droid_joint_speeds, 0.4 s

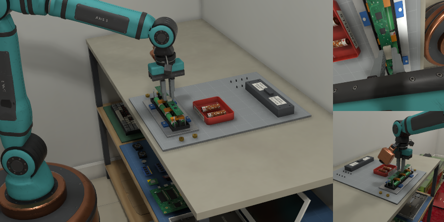R joints 12 -2 111 0 72 -116, 606 -112 84, 0 0 -100, -97 -25 0, 15. Camera 541 -1786 898, 3 89 -46, 100 -7 -7

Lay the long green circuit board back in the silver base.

[0.00, 0.00, 0.02, 0.00, -0.02, 0.00, 0.91]
